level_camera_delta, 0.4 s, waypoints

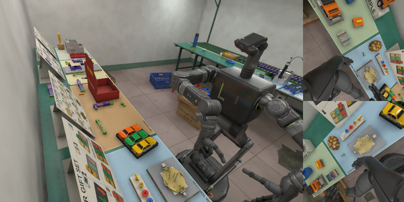R 306 514 387, 47 43 -77, -55 83 13, 70, tips 15 4 124, 24 89 126, 6 89 125, -10 40 66, -21 39 59. L 391 508 294, -72 44 54, -8 -82 56, 96, tips 15 12 123, 21 -106 124, 4 -106 125, -13 -107 122, -28 -104 102. Base. Camera 720, 7 54 84, 99 -12 0

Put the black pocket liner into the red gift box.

R501500500500500500499t500500500m500500500r500500500l500500500 L501500500 B507474500
